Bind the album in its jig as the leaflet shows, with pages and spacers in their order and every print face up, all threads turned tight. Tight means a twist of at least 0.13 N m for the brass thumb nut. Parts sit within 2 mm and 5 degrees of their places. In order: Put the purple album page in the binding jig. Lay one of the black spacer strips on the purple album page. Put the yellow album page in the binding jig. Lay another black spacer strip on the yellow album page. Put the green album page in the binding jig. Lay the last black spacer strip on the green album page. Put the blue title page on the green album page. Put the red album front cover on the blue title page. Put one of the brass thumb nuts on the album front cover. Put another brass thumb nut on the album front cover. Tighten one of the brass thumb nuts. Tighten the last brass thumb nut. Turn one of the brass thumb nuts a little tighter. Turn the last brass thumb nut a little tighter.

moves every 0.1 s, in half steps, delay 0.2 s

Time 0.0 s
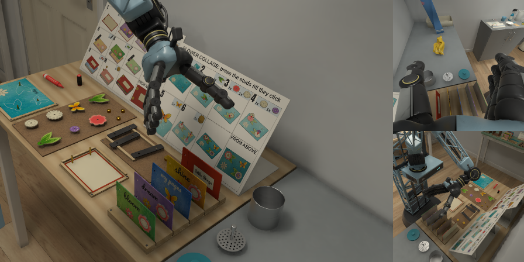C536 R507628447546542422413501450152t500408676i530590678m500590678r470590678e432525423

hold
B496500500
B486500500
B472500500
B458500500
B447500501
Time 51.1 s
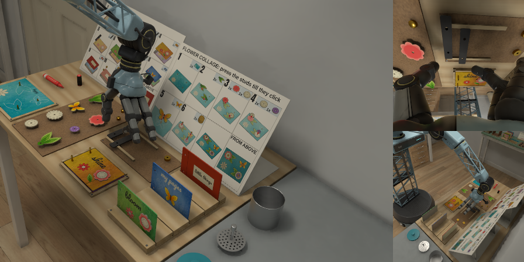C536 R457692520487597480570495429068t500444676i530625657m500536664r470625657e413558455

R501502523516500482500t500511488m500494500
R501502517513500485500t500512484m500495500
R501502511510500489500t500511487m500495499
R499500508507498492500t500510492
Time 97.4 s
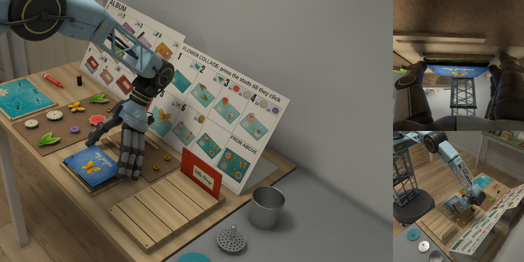C536 R454701491458580458569498428148t500413676i530598675m500585679r470596676e425576448

Rt500498500i500514491m500501500r500515491
Ri500516490m500501499r500517490
Rt500498499i500516489r500519488
Ri500514490r500515490
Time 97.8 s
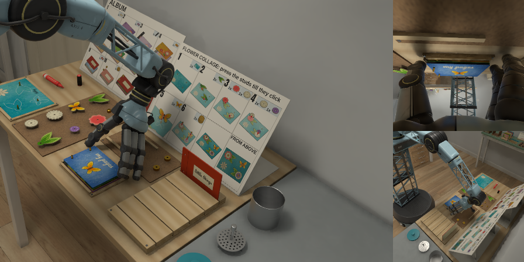C536 R454701491458580458569498428152t500410677i530606671m500587679r470604672e425576448

Ri500510492r500511491
Ri500507494m500501500
Rr500504496
R500484500503500499500t500499500i500504496m500502500
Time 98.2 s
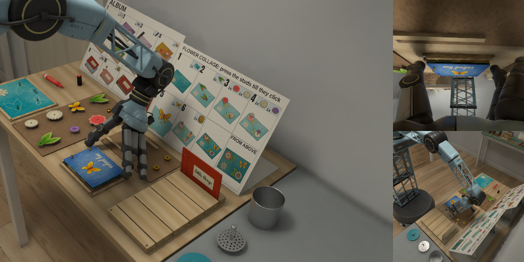C536 R454701491458580458569498428152t500409676i530622660m500588678r470620661e425576448

R501452498504500495500
R504428499509500490500t500499500e503396484
R506428500516500484500e506376470
R507436498521500480500
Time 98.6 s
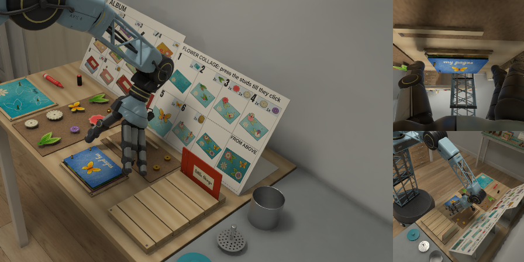C536 R454694491461583460569498428152t500408676i530622660m500591678r470620661e425564446

R507440498525500477500
R507442498525500475500
R509444497526500473500
R513446494528500471500
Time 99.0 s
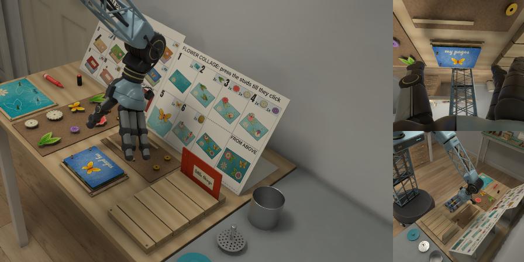C536 R456683491473592472569499428152t500407676i530622660m500591678r470620661e425545441

R516450490528500471500
R520456485528500471500
R527464482528498471500
R535472476528498471500
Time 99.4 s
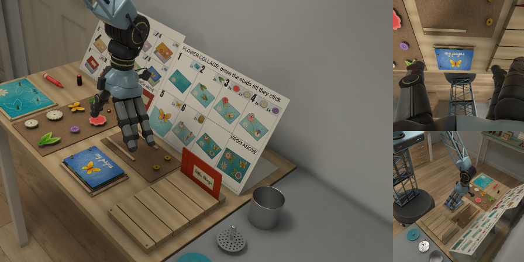C536 R460672489494600493569499428152t500407676i530622660m500591678r470620661e417517432

R545482466528500471500
R554492459528500471500
R559500454528500471500
R562506451528500471500
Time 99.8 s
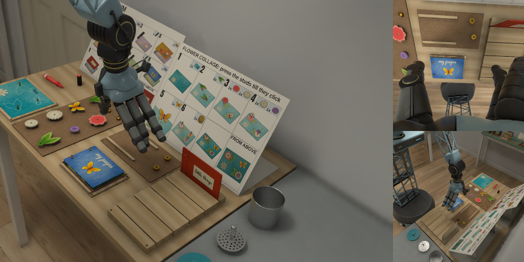C536 R469668484514598513570500428152t500407676i530622660m500591678r470620661e415505424

R563508449528500471500
R563510449528500471500
R565510450528500471500e536516474
R565512450529500470500e542526476
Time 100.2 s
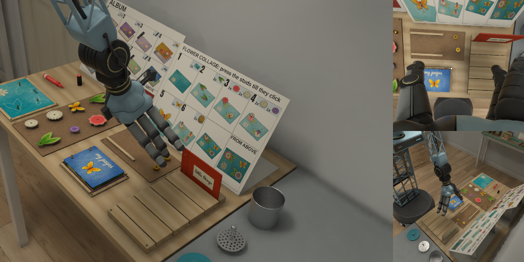C536 R480668476530591529570500429152t500407676i530622660m500591678r470620661e418504419

R564512452531500470500e549536472
R565512450528500471500
R562512453527500475500
R554510459525500477500
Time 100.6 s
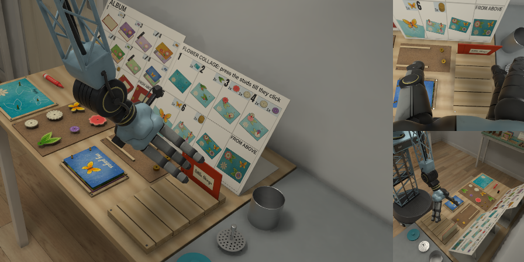C536 R493670466547576546570500429152t500407676i530622660m500591678r470620661e426508412

R542510470519500481500
R530508478513500485500
R519504487509500492500
R511504491506502496500
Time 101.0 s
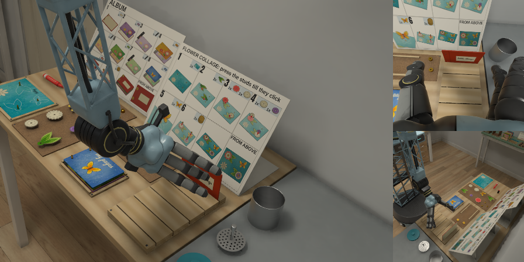C536 R504671458557560556570500429152t500407676i530622660m500591678r470620661e437517405

hold
R502502501501500498500
R500500500
hold
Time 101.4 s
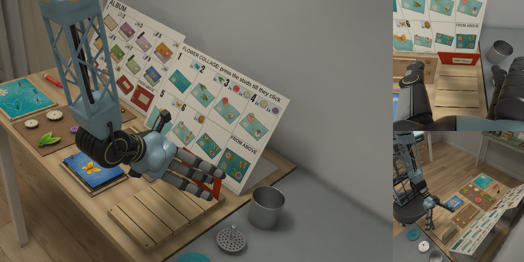C536 R505671457558557557570500429152t500407676i530622660m500591678r470620661e439519404

hold
hold
R520518517
R541536535e516544520
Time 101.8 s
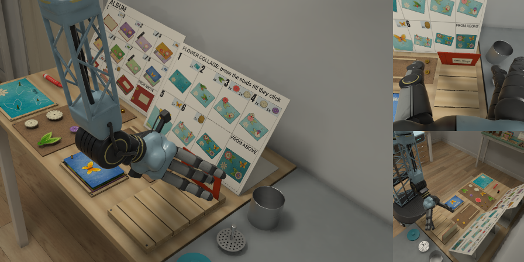C536 R505671457559557558570500429152t500407676i530622660m500591678r470620661e439519404

R550548546e519556525
R546544545e515552524
R535534535
R525524525
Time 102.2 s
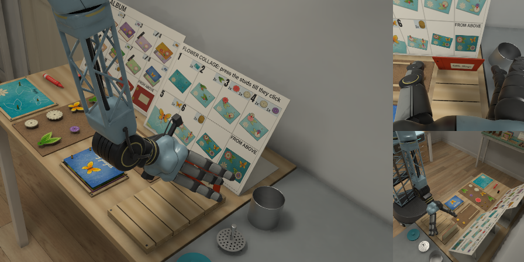C536 R514679465558557558570500429152t500407676i530622660m500591678r470620661e443529408

R515514513
hold
hold
hold
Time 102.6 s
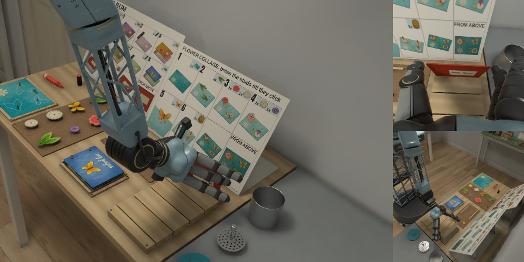C536 R518683468558557558570500429152t500407676i530622660m500591678r470620661e444534409

hold
Rt500503500i500503497m500497500
Rt500507500m500493500
Rt500510500m500490500
Rt500501500i500503497m500497501r500504497
Rt500504501i500500499m500493502r500501499
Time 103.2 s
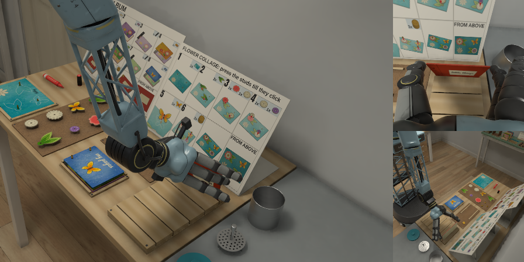C536 R517683468558557558570500429146t500414676i530621660m500584679r470620661e444534409

Rt500504502i500495504m500491503r500495504
Rt500506502i500493506r500492506
Ri500494505r500492506
Rt500506501i500496503r500492506
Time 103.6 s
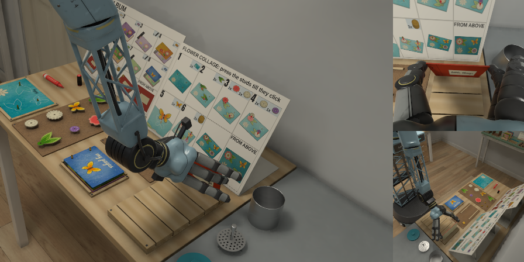C536 R518683468558557558570500429144t500414677i530614666m500582679r470618663e444534409

Ri500496503r500492505
Rm500492502r500492505
R500498500t500507502m500490502r500492505
R500482500t500511503m500483503r500492504
